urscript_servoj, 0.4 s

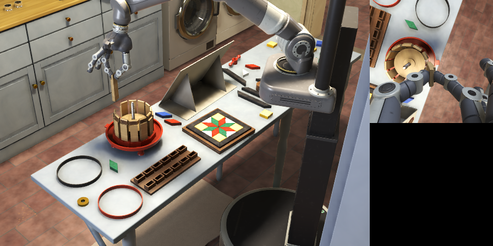R joints -26 46 -29 74 19 71 -23, 746 167 1104, 12 24 -96, 98 -16 8, 2, tips 0 -14 175, 30 94 176, 0 11 177, -30 94 176. Torso joints 875. Base. Camera -11 1821 2147, 22 -78 -58, -96 -27 1
servoj([-0.4525, 0.8101, -0.5006, 1.2904, 0.3388, 1.2431, -0.4017])
rq_move(252)
set_thumb([0.000, -0.014, 0.175])
set_index([0.030, 0.094, 0.176])
set_middle([0.000, 0.011, 0.177])
set_ring([-0.030, 0.094, 0.176])
set_torso([0.875])
set_base([0.000, 0.000, 0.0000])

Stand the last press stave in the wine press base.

servoj([-0.4289, 0.9276, -0.4610, 1.3295, 0.4775, 1.0711, -0.4363])
rq_move(255)
set_thumb([0.000, -0.001, 0.170])
set_middle([0.000, -0.010, 0.167])
set_ring([-0.030, 0.095, 0.176])
set_base([0.000, 0.000, -0.0003])
